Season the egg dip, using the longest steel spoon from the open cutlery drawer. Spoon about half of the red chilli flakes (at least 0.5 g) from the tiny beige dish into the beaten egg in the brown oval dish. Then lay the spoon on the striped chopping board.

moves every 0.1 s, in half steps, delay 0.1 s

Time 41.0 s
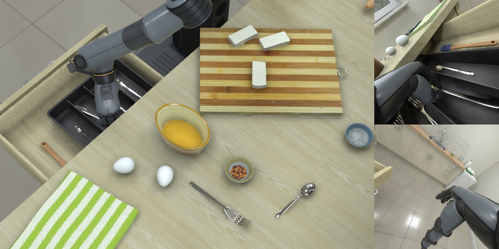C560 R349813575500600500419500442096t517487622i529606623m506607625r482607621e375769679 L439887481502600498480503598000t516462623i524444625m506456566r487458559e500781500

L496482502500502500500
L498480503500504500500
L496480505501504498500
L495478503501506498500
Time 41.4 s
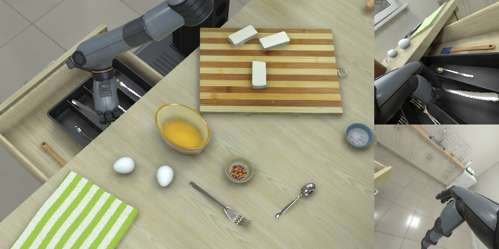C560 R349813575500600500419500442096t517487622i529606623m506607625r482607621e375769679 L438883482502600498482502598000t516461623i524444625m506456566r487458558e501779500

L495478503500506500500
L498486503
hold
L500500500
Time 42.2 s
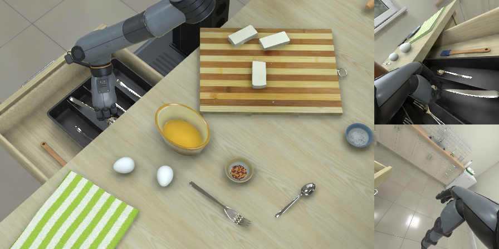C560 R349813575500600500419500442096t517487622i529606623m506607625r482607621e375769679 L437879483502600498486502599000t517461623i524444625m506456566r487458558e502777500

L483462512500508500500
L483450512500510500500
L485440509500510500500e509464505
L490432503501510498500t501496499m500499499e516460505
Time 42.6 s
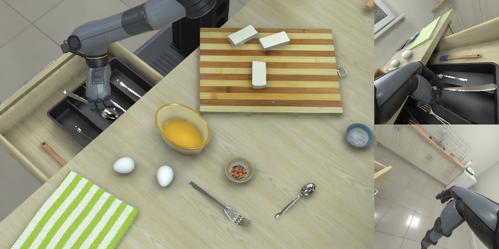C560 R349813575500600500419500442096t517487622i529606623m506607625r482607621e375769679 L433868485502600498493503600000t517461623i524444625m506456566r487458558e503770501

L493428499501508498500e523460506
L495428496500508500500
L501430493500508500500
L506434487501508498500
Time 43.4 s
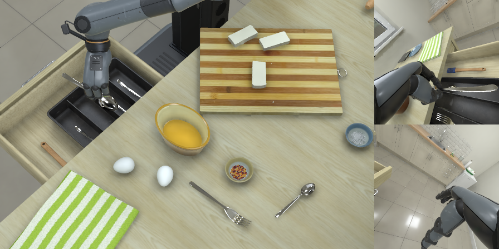C560 R349813575500600500419500442096t517487622i529606623m506607625r482607621e375770679 L439846475502600498505502600000t517462623i524444625m506455565r487458558e520760502

L546500445500504500500
L546500445500504500500
L546500445500504500500
L546502445500504500500
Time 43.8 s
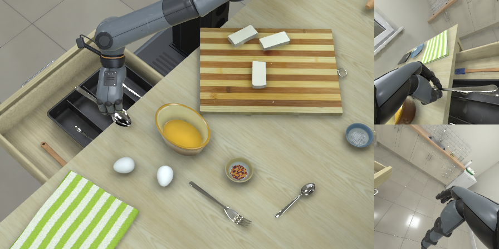C560 R349813575500600500419500442096t517487622i529606623m506607625r482607621e375770679 L449846463502600498508502600000t517462623i524444625m506455565r487458558e530762503

L544508448500504500500e529502505
L540518453500504500500
L524532470
L511544486
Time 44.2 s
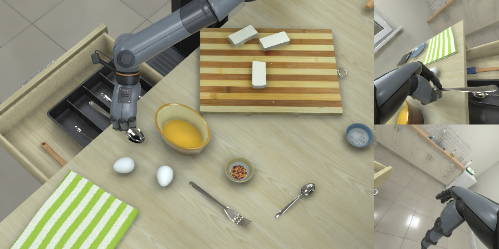C560 R349813575500600500419500442096t517487622i529606623m506607625r482607621e375769679 L457850453502600498511502599000t517462623i524444625m506455565r487458558e535763504

L502536497
L500526500498500499500
L499512502
hold
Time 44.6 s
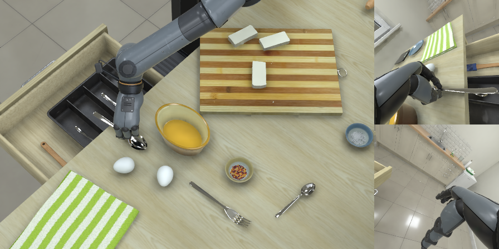C560 R349813575500600500419500442096t517487622i529606623m506607625r482607621e375769679 L457857453503600498511502599000t517462623i524444625m506455565r487458558e533765503

hold
L500500500t500497499i500503499
Lt500499500i500501500
Lt500501500i500499500
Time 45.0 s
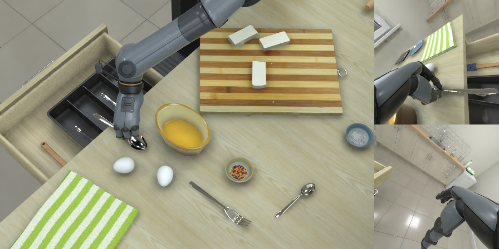C560 R349813575500600500419500442096t517487622i529606623m506607625r482607621e375769679 L457857453503600497511502599000t516462623i524444625m506455565r487458558e533765502

Lt500502500i500498500
Lt500503500i500498500
Lt500503500i500497500
Lt501509500i501492500m500501504r500501503
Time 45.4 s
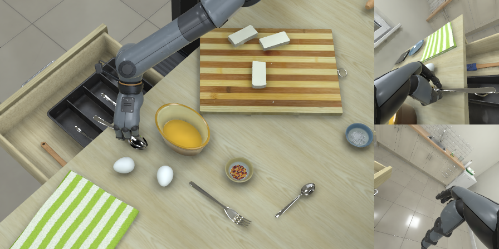C560 R349813575500600500419500442096t517487622i529606623m506607625r482607621e375769679 L457857453503600497511502599000t516465623i525442625m506455565r487458558e533765502

Lt501509500i501491500m500501507r500501505
Lm500501507r500501505
Lt500504500m500500506r500501505
Lr500501504
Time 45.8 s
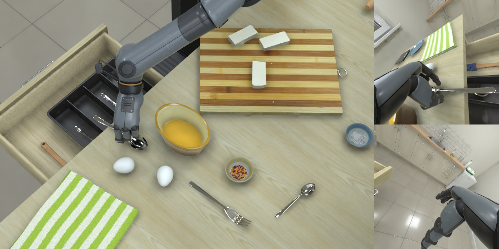C560 R349813575500600500419500442096t517487622i529606623m506607625r482607621e375769679 L457857453503600497511502599012t517474623i525433625m506456572r487459564e533765502

hold
Lm500500501
Lm500500501
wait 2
L500478500
L500454503500498500500
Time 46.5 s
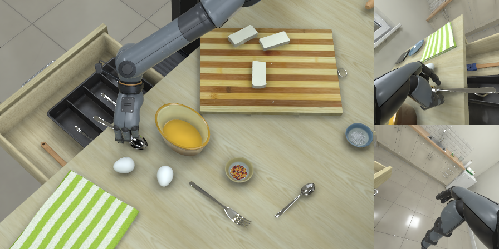C560 R349813575500600500419500442096t517487622i529606623m506607625r482607621e375769679 L457856453503600498511502599013t517474623i525433625m506456575r487460566e533765503

L494440513500488500500
L486438527502476501500
L484440533500470500500
L482448532500470500500
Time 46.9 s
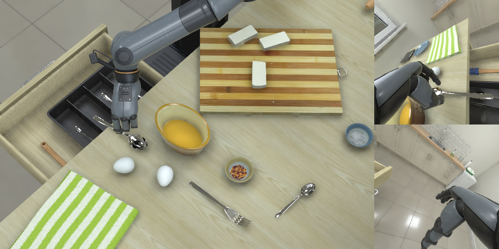C560 R349813575500600500419500442096t517487622i529606623m506607625r482607621e375769679 L455843457502600498499502600013t517474623i525433625m506456575r487460566e533761504

L488468521501480498500
L497490508501492498500
hold
hold
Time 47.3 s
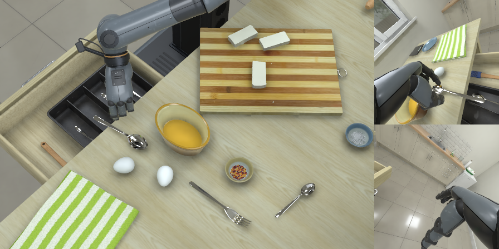C560 R349813576500600500419500442096t517487622i529606623m506607625r482607621e375769679 L453838460503600498487502599013t517474623i525433625m506456575r487460566e531759504

L500500500
hold
Lt500501501i500498501m500500501
Lt499509502i501489502m500499511
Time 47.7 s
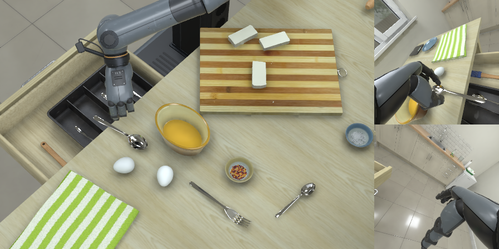C560 R349813575500600500419500442096t517487622i529606623m506607625r482607621e375769679 L453838460503600498487502599014t517475623i525432625m506456575r487460566e531759504

Lt499523502i502479502m500489531
Lt500532499i503468499m500461546
Lt501529497i503471496m500440538
Lt501519496m500454519
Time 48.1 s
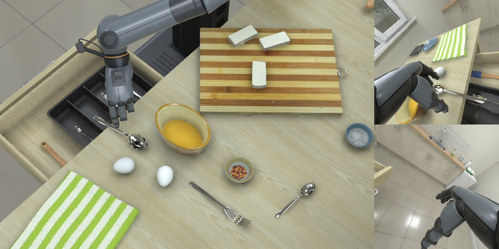C560 R349813575500600500419500442096t517487622i529606623m506607625r482607621e375769679 L453838460503600498487502599074t517504624i528401626m506424622r487460566e531759504

Lm500473502
Lm500488499
hold
hold
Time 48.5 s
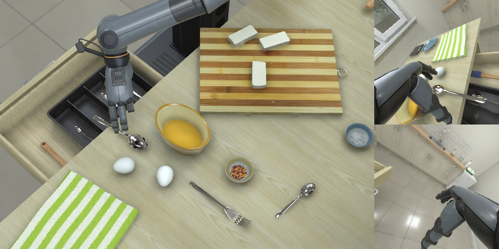C560 R349813575500600500419500442096t517487622i529606623m506607625r482607621e375769679 L453838460503600498487502599096t517512622i529394623m506394624r487460566e531759504

hold
hold
L500500503500496503500t500498501i500502501m500501500
L498500512500476513500t500487502i499511502m500507500e493492502
L497502520501454524500t500482502i498517502m500512500
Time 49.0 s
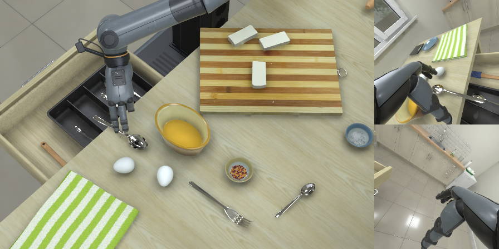C560 R349813575500600500419500442096t517487622i529606623m506607625r482607621e375769679 L453838461499600499479501598096t517510623i529396624m506395624r487460566e530759504

L493502525503444528500m500512500
L494502526503442528500t500490499i499510499m500512500
L496502525503444528500t500490499i499509499m500512500
L496504525503444528500t500486500i499510500m500512500
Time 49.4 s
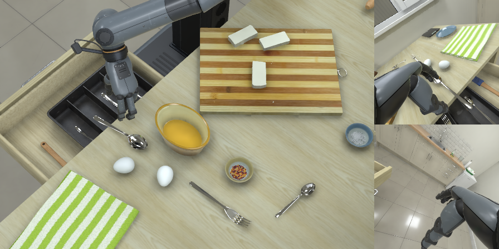C560 R349813575500600500419500442096t517487622i529606623m506607625r482607621e375769679 L451838467479598496441491580063t517492623i527414625m506410624r487460566e529759504

L496504525503444528500t500487500i499512500m500512500
L494504526502444530500t500496500i499510500m500512500
L493504528502444530500t500498500i500505500m500506500
L494506526503442528500t500499500i500503500m500505500
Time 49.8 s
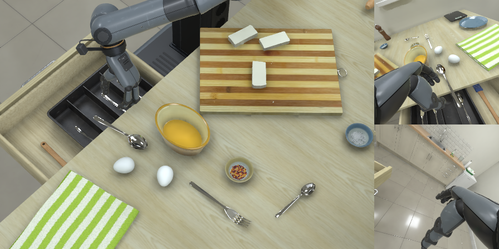C560 R349813575500600500419500442096t517487622i529606623m506607625r482607621e375769679 L450839472462591484417473549041t517482623i526426625m506424624r487460566e529761503

L493512522503444528500m500503500e491502498
L492518517503444528500t500501500i500501500m500501500
L492522514502444530500t500494499i500504499m500503499r500500499
L491524511502444530500t500499500i500501500m500501500r500500501
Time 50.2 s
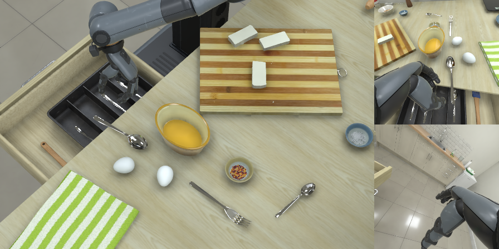C560 R349813575500600500419500442096t517487622i529606623m506607625r482607621e375770679 L448841475454583470411456514038t517481623i526427625m506426624r487460566e527762503

L491526511503444528500t500495500i500502500m500502500r500500499
L491526511503442528500t500490498i500504499m500505499r500500498
L489528507502446527500t499500500i500499500m500500501r500500501
L488530503502450527500r500500501
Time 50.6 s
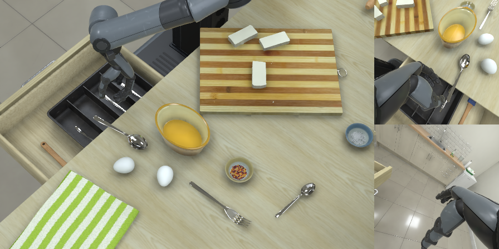C560 R349813575500600500419500442096t517487622i529606623m506607625r482607621e375769679 L445848477455573449427437474026t517473622i526431624m506430624r487460565e526766501

L487534497501456524500t500506501m500497501
L488532493501464518500
L492520494501480511500
L497506498502494504500
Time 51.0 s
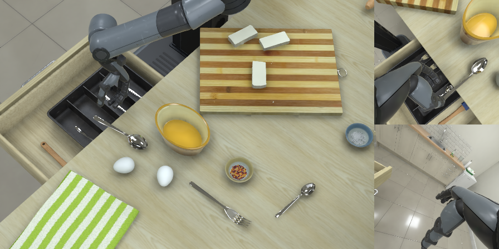C560 R349813575500600500419500442096t517487622i529606623m506607625r482607621e375769679 L443854476461568438446428456034t517479623i526428624m506428625r487460567e523770500

hold
hold
L495508493t500497500i500502500m500503500
L490516484t500495500i500504500m500505500
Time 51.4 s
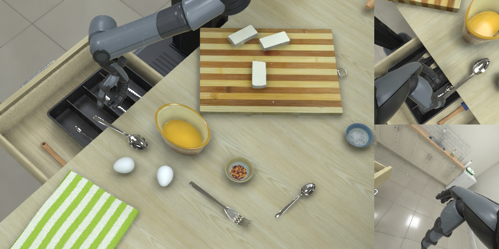C560 R349813576500600500419500442096t517487622i529606623m506607625r482607621e375769679 L443855475461568438446428455034t517478623i526428624m506428625r487460567e523770500

L488520480m500505500e481504498
L489518481t500496500i500504500m500505500
L491516485t500497500i500504500
L492516488t500494499m500504499r500500499
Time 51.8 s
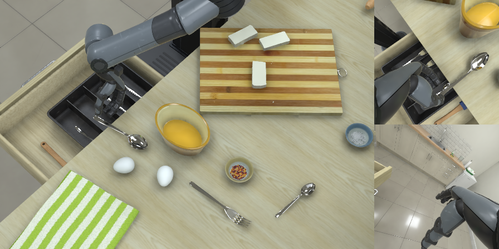C560 R349813575500600500419500442096t517487622i529606623m506607625r482607621e375770679 L440859471461568438446429455023t517473623i525433624m506434625r487460567e519772499

L492514488t499500500i500501500m500501500r500500501
L494512488t500497499i500502499m500503499r500500499
L494510488t501489497i500506498m500506498r500500498
L493508492t500499500i500501500m500501500r500500499
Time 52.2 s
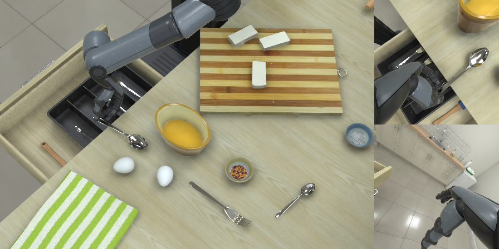C560 R349813575500600500419500442096t517487622i529606623m506607625r482607621e375770679 L438862468461568438446429455015t517469622i525436624m506438624r487460566e517774499

L498504496t500496499i500502500m500502499r500500499
L500502500t499507502i500497501m500495501r500500502
Li500498501
L500500500
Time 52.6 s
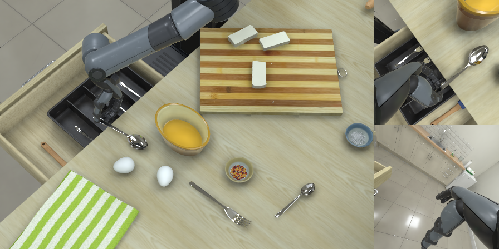C560 R349813575500600500419500442096t517487622i529606623m506607625r482607621e375770679 L438862468461568438446429455017t517469623i525436624m506436624r487460566e516774499

Lt500499501i500501501m500502501
Lt500496500i500505500m500504500
Lt500495500i499506500
Lt500495500i499506500m500505500
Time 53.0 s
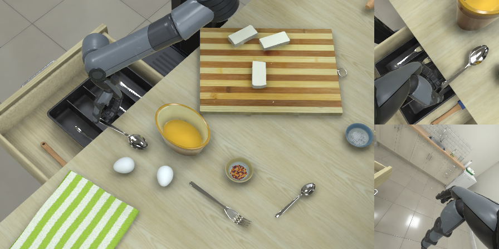C560 R349813575500600500419500442096t517487622i529606623m506607625r482607621e375770679 L438862468461568438446429455012t516468623i525439625m506438624r487460567e516775499

Lt500496500i499506500m500504500
Lt500496500i499506499m500504500
Lt500496500i499507499m500505500
Lt500501500m500505500
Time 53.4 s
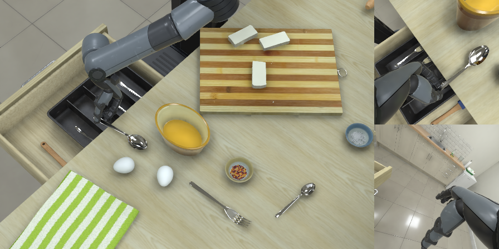C560 R349813575500600500419500442096t517487622i529606623m506607625r482607621e375770679 L438862468461568438446428455004t516464624i524445625m506442624r487460567e516774499

Li500499500m500505500
Lt501494498i500502499m500501499
Lt502483495i500506498m500504497r500500497
Lt503475491i499512495m500508495
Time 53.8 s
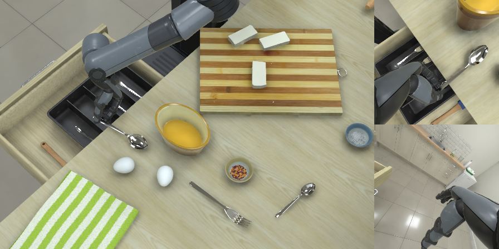C560 R349813575500600500419500442096t517487622i529606623m506607625r482607621e375770679 L438862468461568438446428455000t517462623i524446625m506447624r487460567e516774499

Lt503475490i499514494m500510495r500500497
Lt503477490r500500497
Li499514494m500510495r500500497
Lr500500497
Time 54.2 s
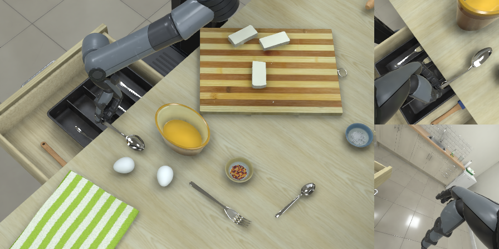C560 R349813575500600500419500442096t517487622i529606623m506607625r482607621e375770679 L438862468461568438446428455000t516460623i524447624m506448623r487460562e516774499

Lr500500497
hold
Lr500499497
hold
hold
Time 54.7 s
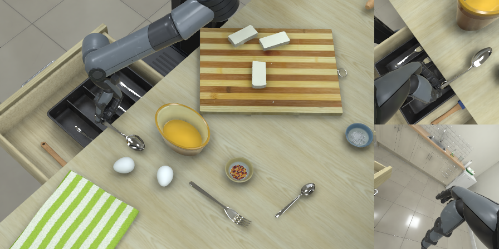C560 R349813575500600500419500442096t517487622i529606623m506607625r482607621e375770679 L438862468461568438446428455000t516460623i524447624m506448623r487459558e516774499

Lr500499499
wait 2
L500484500
L500464500
L501444498
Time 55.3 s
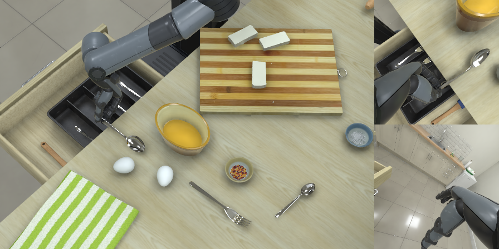C560 R349813575500600500419500442096t517487622i529606623m506607625r482607621e375770679 L438859468461568438446428455000t516460623i524447625m506448623r487458557e517773499

L508434496500500503500
L516430490505500507500
L524432483508500509500
L530434478510500513500
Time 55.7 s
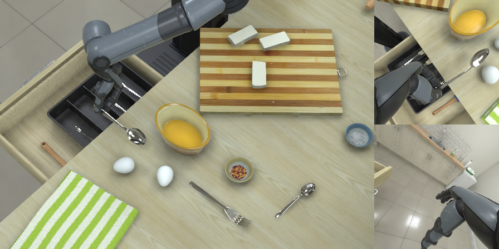C560 R349813575500600500419500442096t517487622i529606623m506607625r482607621e375770679 L441844466458568441449428453000t516460623i524447625m506448623r487458557e526768501

L531434477510500516500
L531436477510500513500
L530440478510500513500
L518462487i499515493m500509495r500499499
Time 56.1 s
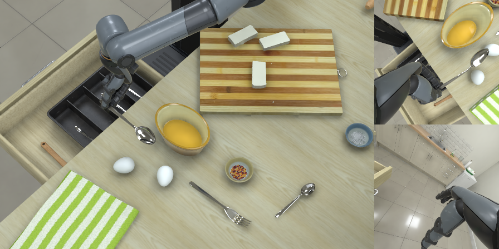C560 R349813575500600500419500442096t517487622i529606623m506607625r482607621e375770679 L447830461450568446458427447000t516460623i524447625m506448623r487458557e537766504

L507488495
hold
hold
hold
